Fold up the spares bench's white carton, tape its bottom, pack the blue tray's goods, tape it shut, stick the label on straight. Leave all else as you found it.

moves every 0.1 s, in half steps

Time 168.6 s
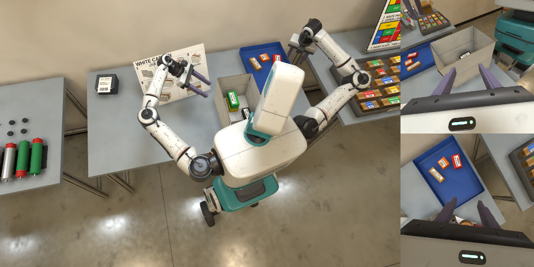C566 R633743474512597523589500454064e674703407 L515752429580558482479500402070e450718367

hold
B498500504
B497500511
B495500519
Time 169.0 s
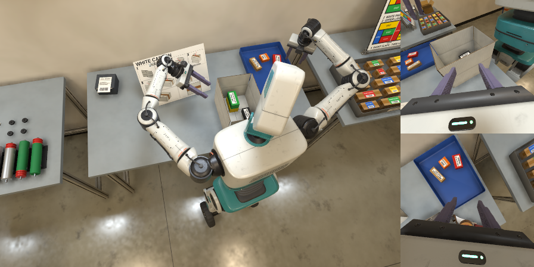C566 R632743475512597523589500455064e673703408 L515752428580558484480500402070e449718365

B493500526
R498500501 B491500533
R498498501 L499500498 B490500540
L498500499 B488499547
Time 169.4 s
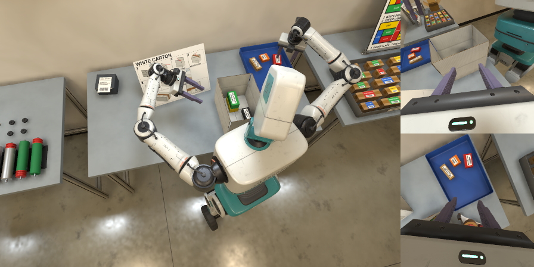C566 R617743477509597524593500464064e666702415 L506752419581558492490500400070e447718350

R498500501 B486499553
B485499559
B484499564
B483499568
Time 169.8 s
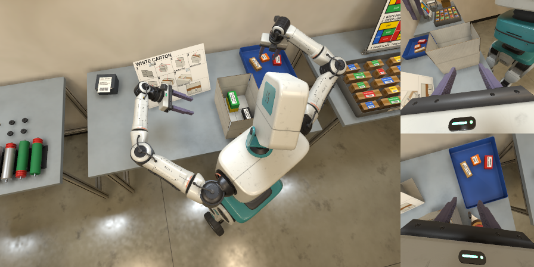C566 R592743478505597525598500482064e651702426 L493752401581558507508500400070e448718322

B481499572
L499500498 B480499575
R499498498 B480498578
B480498580
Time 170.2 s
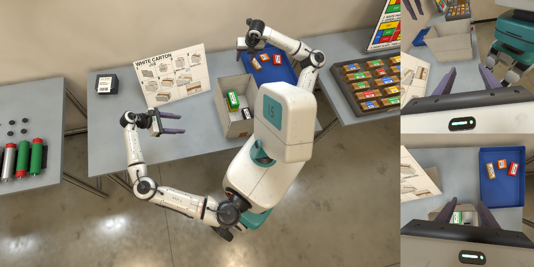C566 R560743473499597526600500505064e629702436 L481752374578558525531500405070e456718288

B479498581
R500500500 B479499582
R500500500 B479499581
B480498580
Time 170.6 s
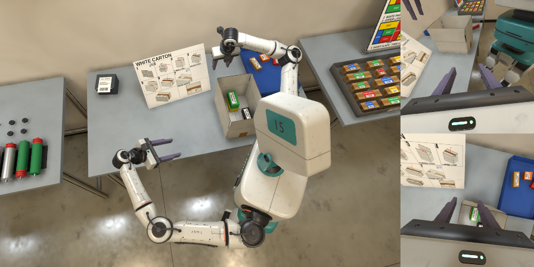C566 R527743459493597525595500530064e603702440 L476752344569558544554500416070e473718253

B480498578
B481499576
B481499573
B482499569
